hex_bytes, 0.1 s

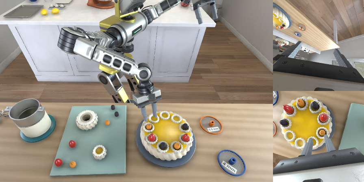R 69 574 430, 18 93 -33, -89 1 -46, 38. L 380 307 863, 35 79 -51, 83 0 56, 110. Camera 692, 1 70 72, 100 -1 0

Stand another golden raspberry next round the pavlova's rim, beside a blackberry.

75E8EB7ED7C97F9892A6F800800800800800800000
